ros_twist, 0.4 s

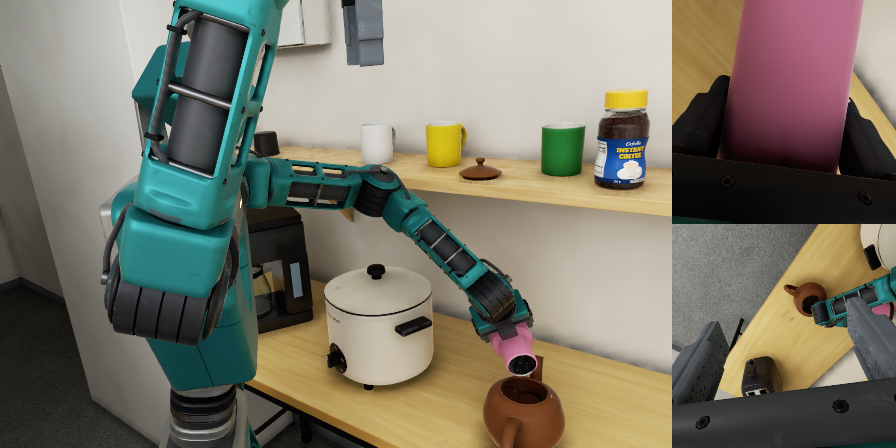R 284 8 1388, 0 0 -100, 0 100 0, 94. L 574 209 841, 41 59 -69, 91 -20 37, 77. Camera 167 -676 1394, 9 95 -31, 99 -12 -8

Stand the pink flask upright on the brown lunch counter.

right_twist: {linear: {x: 0.000, y: 0.000, z: 0.000}, angular: {x: 0.00, y: 0.00, z: 0.00}}
right_gripper: {position: 0.094}
left_twist: {linear: {x: 0.001, y: 0.011, z: -0.062}, angular: {x: -0.71, y: 0.10, z: -0.01}}
left_gripper: {position: 0.067}
